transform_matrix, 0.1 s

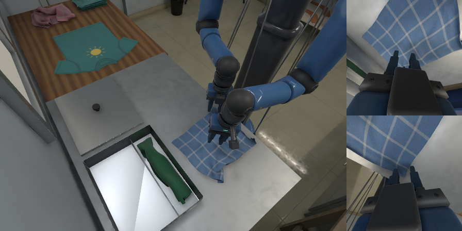R 271 4 47, 4 1 -100, 59 -81 2, 32. L 405 104 73, 6 -9 -99, -59 80 -11, 32. Base. Camera 787 235 729, -43 -39 -81, -69 72 2
right matrix: 0.805 0.592 0.039 0.271 0.593 -0.805 0.008 0.004 0.036 0.016 -0.999 0.047; gripper: 0.032
left matrix: -0.805 -0.590 0.065 0.405 -0.593 0.800 -0.093 0.104 0.003 -0.114 -0.994 0.073; gripper: 0.032
base: 0.000 0.000 0.000

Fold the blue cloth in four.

right matrix: 0.938 0.347 0.022 0.273 0.347 -0.938 0.002 0.003 0.021 0.006 -1.000 0.043
left matrix: -0.937 -0.346 0.040 0.431 -0.348 0.935 -0.073 0.061 -0.012 -0.082 -0.997 0.063
